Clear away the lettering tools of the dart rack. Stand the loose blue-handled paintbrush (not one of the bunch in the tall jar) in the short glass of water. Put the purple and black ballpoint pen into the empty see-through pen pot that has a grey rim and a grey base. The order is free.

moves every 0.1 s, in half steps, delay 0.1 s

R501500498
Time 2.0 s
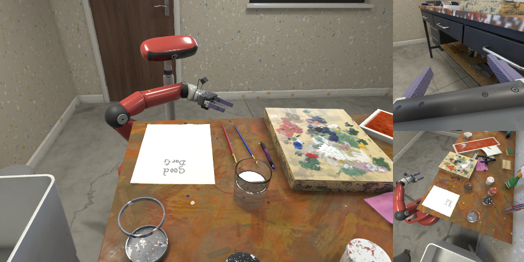C534 R539636494587515452457474414110e423630465

R501496498
R501484498e500484500
R499466497e500466500
R498452499e500454500
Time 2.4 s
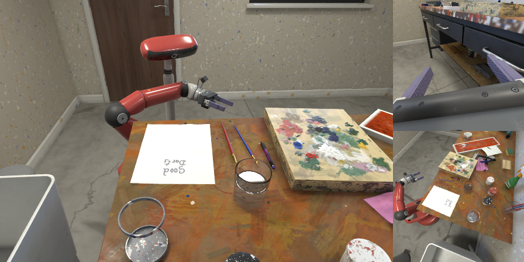C534 R539634494587515452457474414110e423629465

R498444499e500454500
R501446498e500456500
R501454498e500456500
R501458498e500456500
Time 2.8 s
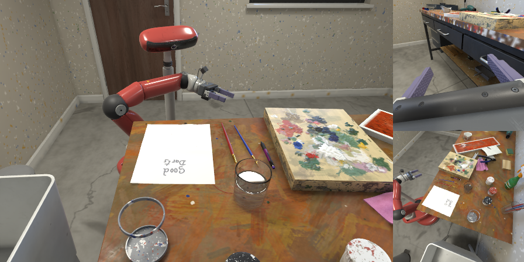C534 R539623494587515452457474414110e423620465

R501456498e500456500
R501458498e500456500
R501462498e500456500
R498472499e500460500
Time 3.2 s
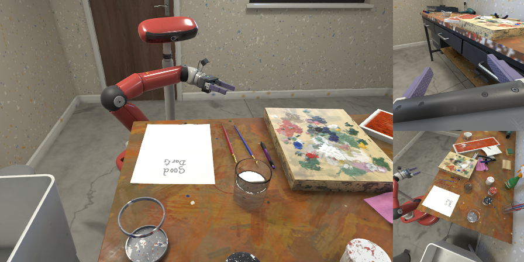C534 R539614494587515452457474414110e423611465

hold
hold
R501500498
hold
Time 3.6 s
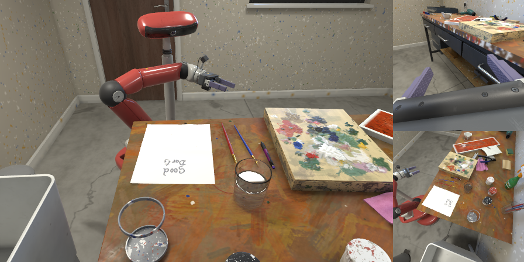C534 R539612495587515452457474414110e423606465

hold
R503486477507508505460
R507472453511518509460
R513462429517528511460
R513462412520534515460
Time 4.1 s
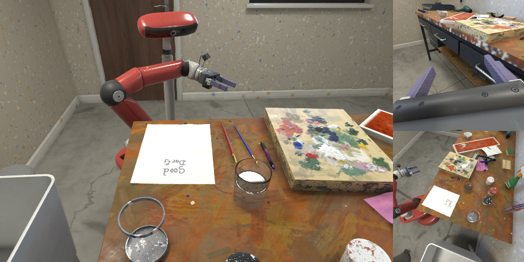C534 R540608489582521446451477416085e424604467

R515464398522536514460
R516470391521534511464
R516476390519532510500e532482516
R514480389520532509500e538480514
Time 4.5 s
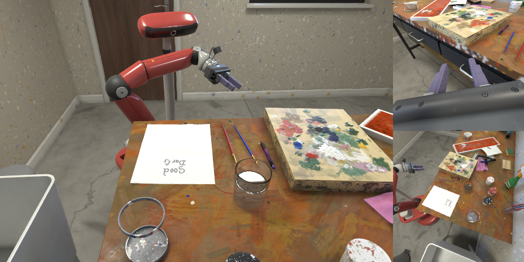C534 R543601468564537433434483427028e430601472

R516484390520532509500e542480518
R514488389521532507500e548480520
R514494389521532507500
R514496391520532504500
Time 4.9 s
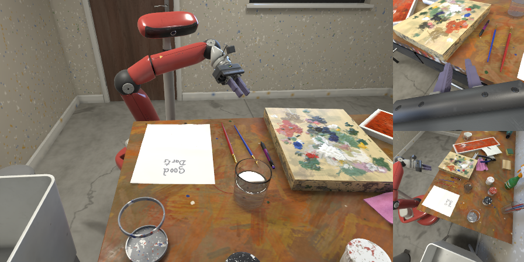C534 R546599445545552427419489442027e440596476

R514500391520534504500
R513504393523536503500
R510508394523538501500
R510512400524538499500
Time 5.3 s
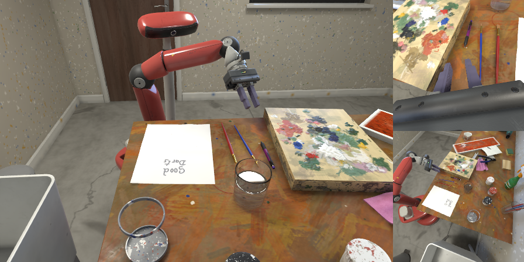C534 R549599423525565428408494462027e457592481

R508514414524536499500
R505518426522534499500
R503520442518528499500
R502518455513522499500
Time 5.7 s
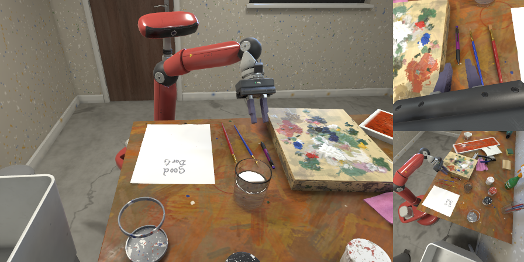C534 R551602407510575435401499484027e475592485

R499510476507512499500
hold
hold
hold
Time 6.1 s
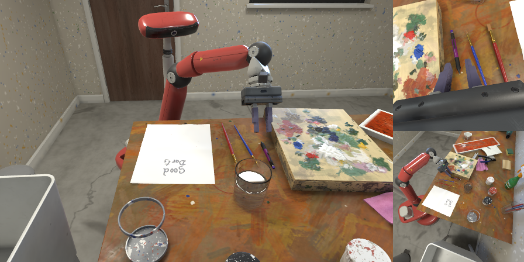C534 R551605401504579439400500494027e484594484

hold
hold
R496498500
hold
hold
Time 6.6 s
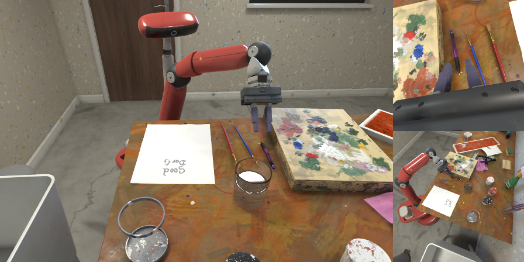C534 R551605401504579439400500494027e484594484

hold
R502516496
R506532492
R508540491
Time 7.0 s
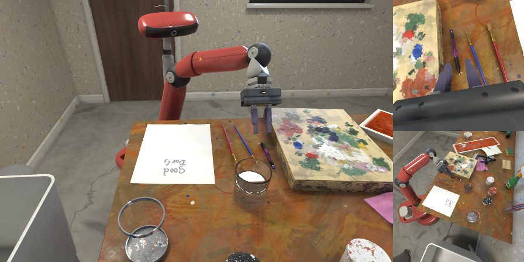C534 R552608401504579439400500493027e484593484

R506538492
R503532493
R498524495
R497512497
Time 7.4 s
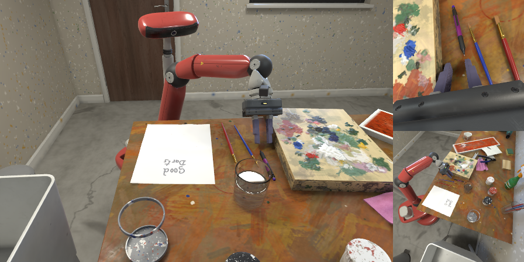C534 R553615399504579439400500494027e483593484

hold
hold
R498484499
R494468500
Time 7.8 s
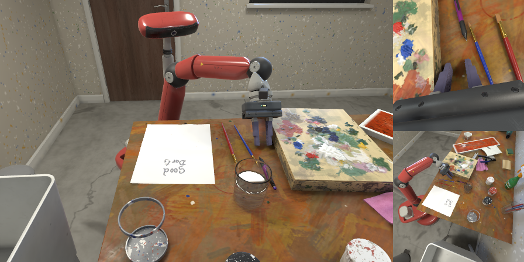C534 R553615399504579439400500494027e483593484

R479466508
R463474517498496499500
R446484525496490500500
R443494526494484500500
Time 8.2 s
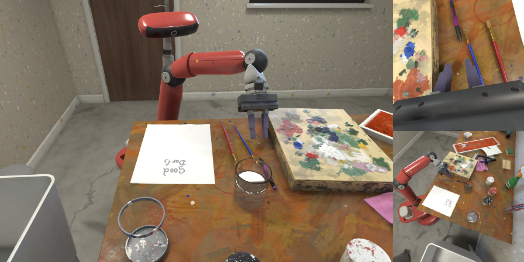C534 R547609402506578438400500490027e474592484

R451510523494484500500
R466524518494488498500e418504478
R483532510e449504483
R492528503500498500500
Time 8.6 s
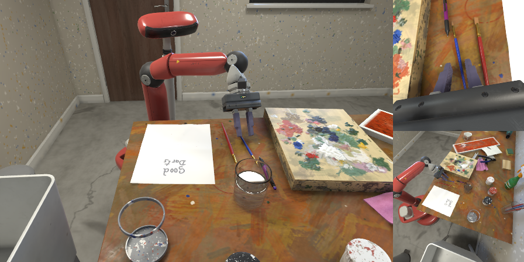C534 R540612406512575435402500482027e459592481

R496516500
hold
R498500499
hold
R498500499500500500473
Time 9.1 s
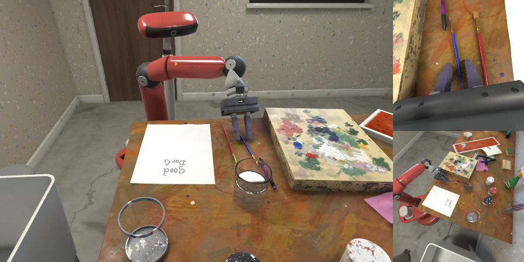C534 R539616406512576436402500482027e456593480

hold
hold
hold
hold
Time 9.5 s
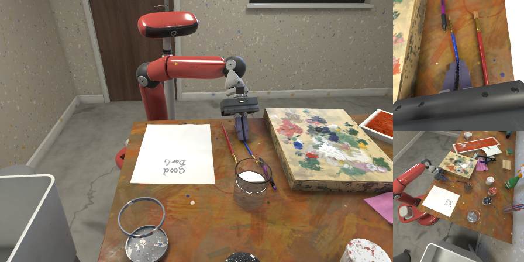C534 R539616406512576436402500482005e456593480

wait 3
R499474497500504496500
R498448495499508491500
R495422487499522476500
R493412480498538458500
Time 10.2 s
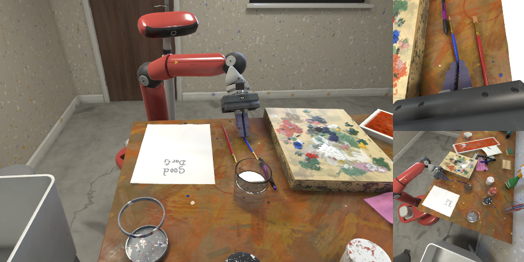C534 R539609405513575435401504486005e459592481

R491412475497548445500
R490418472497550440500
R490424467501550437500
R493430465501548435500
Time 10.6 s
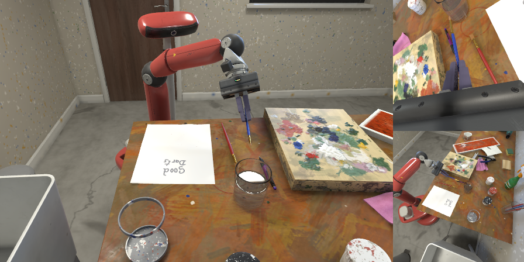C534 R538593401517569430408537514005e461592482

R494432458502546434500
R492436457503544432500
R491440455505542431500
R492444453505540431500
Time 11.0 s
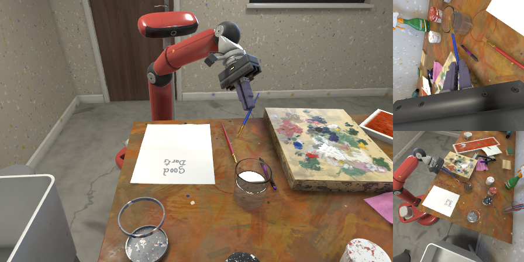C534 R537578392524559423450575543005e468592483

R494450452508538430500
R494456452509536428500
R495462450512534427500
R495466450512532427500
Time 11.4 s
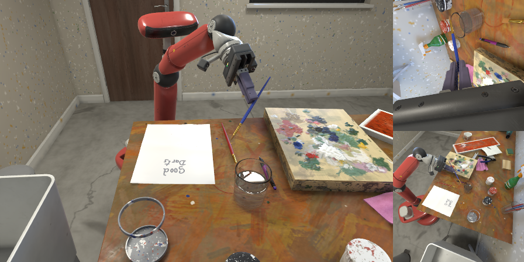C534 R536568382531550419506584554005e474592481

R496474453513530427500
R495482456513526429500
R496490459514522436500
R496494464513518445500
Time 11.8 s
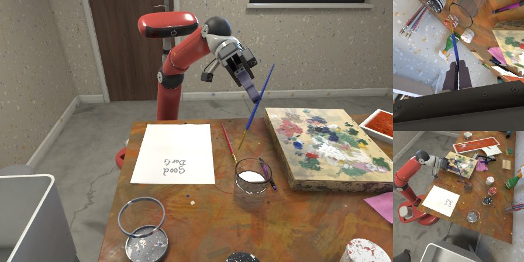C534 R536564372537540416556562555005e477593480

R499498467510514456500
R498500475508510466500
R495500485504506480500
hold
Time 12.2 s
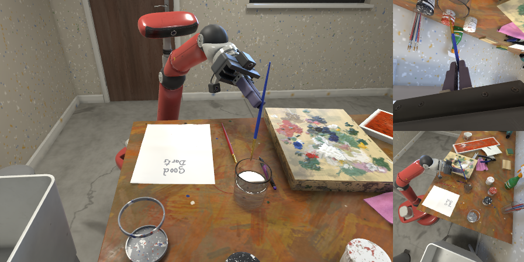C534 R536564366540535415575541552005e478593479

hold
hold
R498524495
R496548490
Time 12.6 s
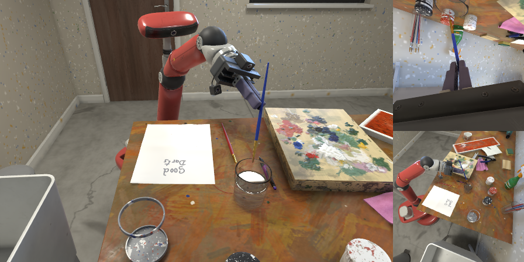C534 R535564366540534415577538552005e478593479

R494564484
R494568484
R495568485
R497564488
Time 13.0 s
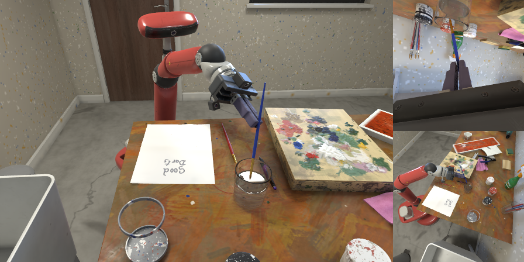C534 R535577362540534415577538552005e470592481

R494550489
R494536493
R495518496
hold
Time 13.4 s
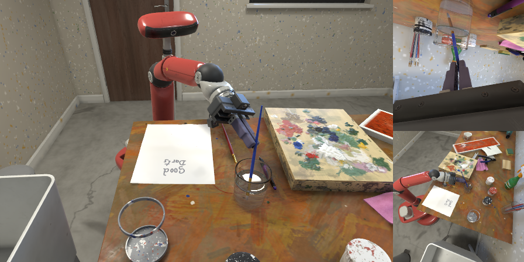C534 R534587360540534415577538552005e468592481

R497500501
hold
hold
R499498502500498500526
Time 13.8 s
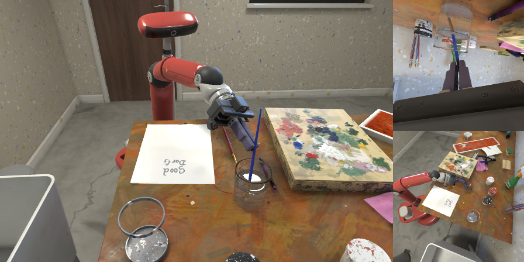C534 R534588360540534415577538552005e467592481

hold
R497498501500500500500
hold
hold
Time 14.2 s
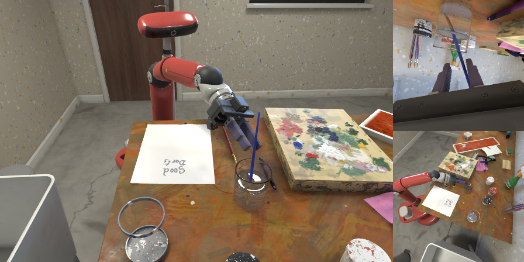C534 R534588360540535415576538552031e467592481

hold
R486490522e461500501
R476482546498498504500
R466472566494494519500
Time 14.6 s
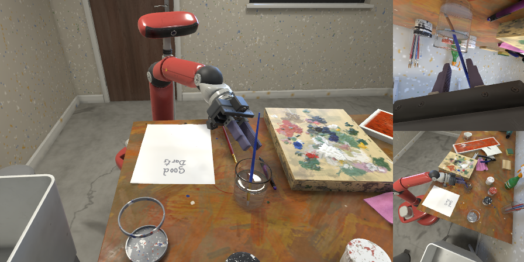C534 R533587363540535415576538552031e460592482

R467474568492490540500
R479482554488484558500
R493494536486478570500
R507506525487474577500
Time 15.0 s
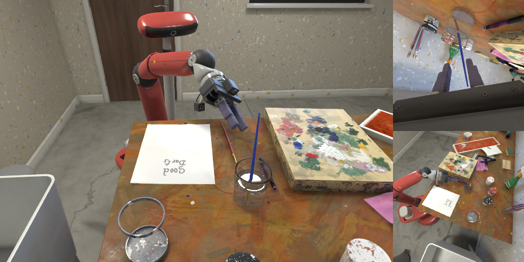C534 R527582375536541416556563555031e452593483

R511510524489472578500
R517514522489470578500
R519518521491468577500
R526524520495464574500
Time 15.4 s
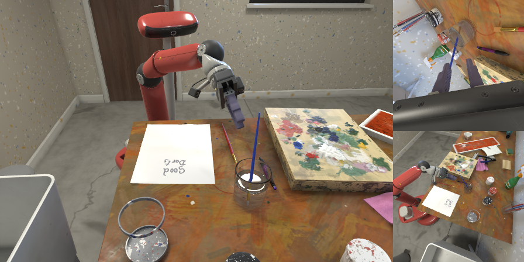C534 R530585380527552419502584554031e459592482

R529528519496462572500
R530530517496460572500
R532532516498458571500
R533536514501454570500
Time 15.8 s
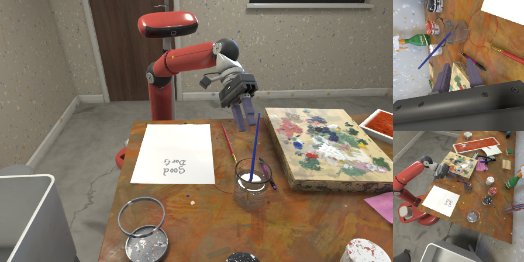C534 R537591383519562424446571545031e470592482

R531538509504452567500
R528538505505450565500
R525536502507450561500
R520534500508454553500
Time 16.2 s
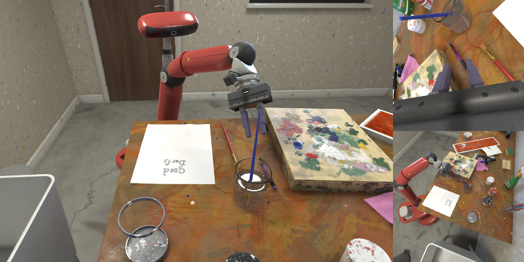C534 R544599385512572432408534520031e484593482

R514532497507458544500
R509532495505466535500
R505528493504474526500
R504516495503486514500
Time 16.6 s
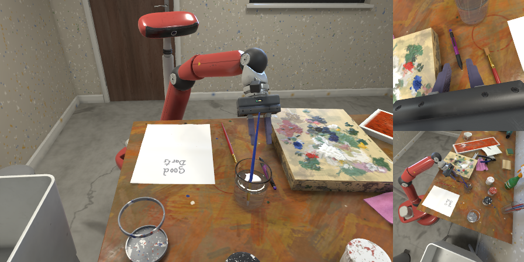C534 R547605385507578437400507497031e489595480

R501504498502494505500
hold
hold
R497518488498500499495
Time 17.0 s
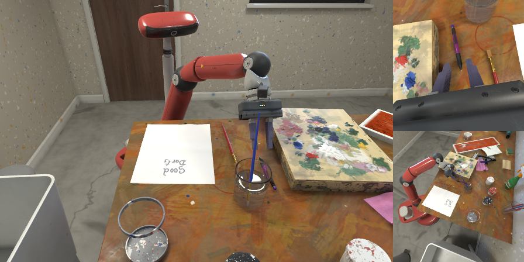C534 R548607384506579439401500490031e491595479

R499538478
R498542480
R499532487
R498518495
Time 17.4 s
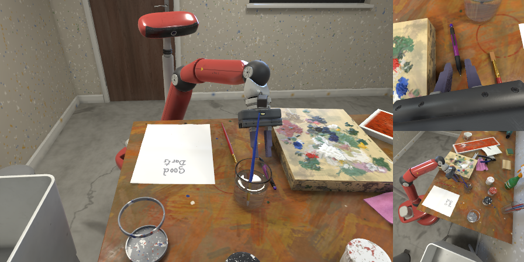C534 R548613381506579439401500490026e490595479

hold
hold
hold
R497498501500500500474
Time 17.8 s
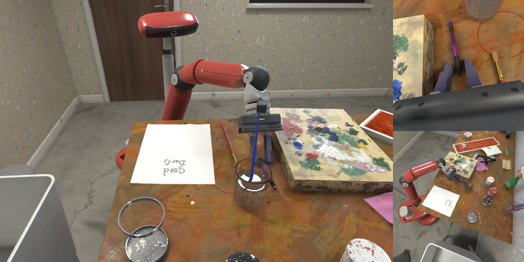C534 R548616380506579439401500490026e490595480

hold
hold
hold
hold
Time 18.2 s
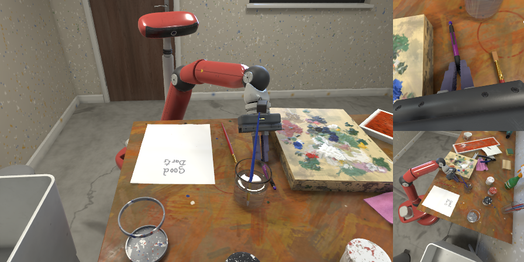C534 R548616380506579439401500490009e490595480

hold
R485484511
R471466522500504496500
R451444534497516486500
R441432536497528477500
R437430530493542465500
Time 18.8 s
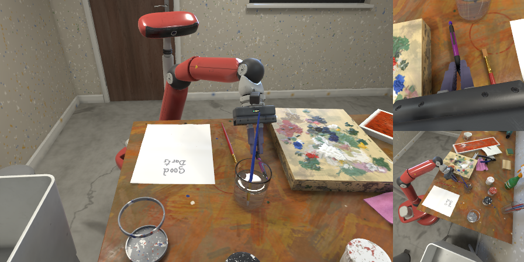C534 R543610384507578438400504494009e483593481

R440434518492552453500
R443438506492556447500
R442442497493556445500
R444444489491556444500
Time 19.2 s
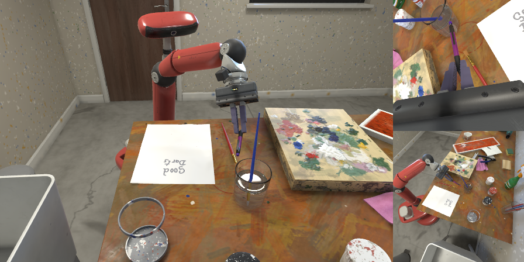C534 R531596389508572431410534526009e469592483

R444446483489554443500e458502495
R446448475490552441500
R446452468491550440500
R445454461492548438500
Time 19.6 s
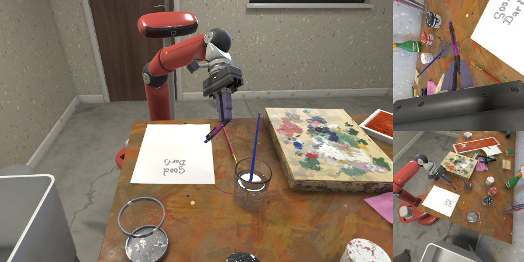C534 R520585386507564424446567551009e461592482

R444454457491546435500
R445458451491544435500
R447462445491544435500
R450466440491542433500
